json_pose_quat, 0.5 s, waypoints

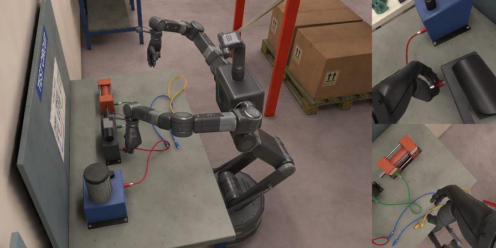R 390 -353 1113, 4 69 -73, 19 -72 -67, 32, tips 15 23 124, 24 70 126, 6 70 126, -10 41 66, -21 39 59. L 602 66 904, 23 -29 -93, 7 -95 31, 11, tips 13 -32 124, 23 -59 125, 5 -57 125, -11 -43 56, -22 -42 50. Base. Camera 619 1408 2264, -17 -72 -67, -97 22 1
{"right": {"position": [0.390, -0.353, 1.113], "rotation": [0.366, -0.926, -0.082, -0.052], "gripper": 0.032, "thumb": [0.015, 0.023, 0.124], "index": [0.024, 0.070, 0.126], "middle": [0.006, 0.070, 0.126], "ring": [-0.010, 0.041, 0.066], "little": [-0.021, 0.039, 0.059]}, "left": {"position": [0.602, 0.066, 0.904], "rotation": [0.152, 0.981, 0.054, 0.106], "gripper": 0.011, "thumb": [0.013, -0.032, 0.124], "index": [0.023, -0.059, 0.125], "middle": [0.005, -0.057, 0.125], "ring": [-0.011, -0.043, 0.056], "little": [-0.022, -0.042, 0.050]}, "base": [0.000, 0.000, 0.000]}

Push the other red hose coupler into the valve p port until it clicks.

{"right": {"position": [0.392, -0.353, 1.113], "rotation": [0.365, -0.926, -0.082, -0.051], "gripper": 0.031, "index": [0.023, 0.070, 0.125], "middle": [0.005, 0.070, 0.126]}, "left": {"position": [0.589, 0.066, 0.903], "rotation": [0.153, 0.981, 0.055, 0.108], "gripper": 0.000, "thumb": [0.020, -0.053, 0.116], "index": [0.021, -0.048, 0.121], "middle": [0.006, -0.048, 0.121]}, "base": [0.001, 0.000, 0.000]}
